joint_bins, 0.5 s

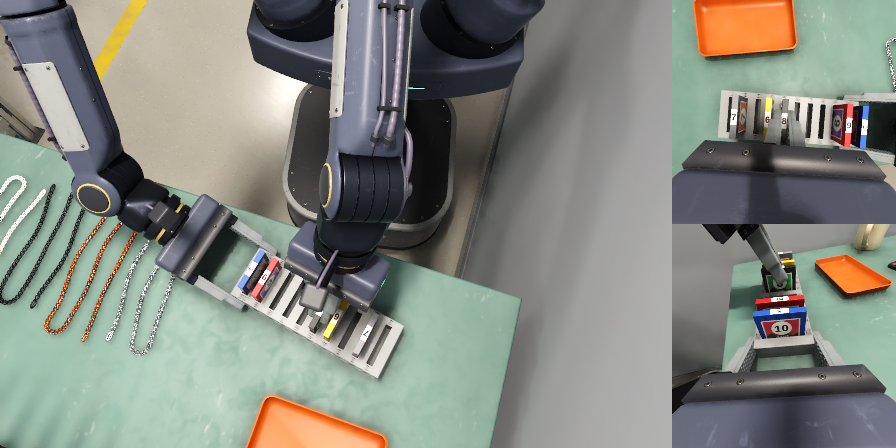R joints 27 48 9 98 59 46 40, 537 -147 819, 33 83 -45, 93 -37 0, 77. L joints 118 -70 118 85 60 40 144, 580 -39 861, 40 -16 -90, -37 -93 0, 7. Torso joints 449. Camera 686 -2 1501, -33 -5 -94, -13 99 -1

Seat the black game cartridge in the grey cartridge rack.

128 127 128 128 128 128 129 156 122 140 118 121 112 145 142 0 127
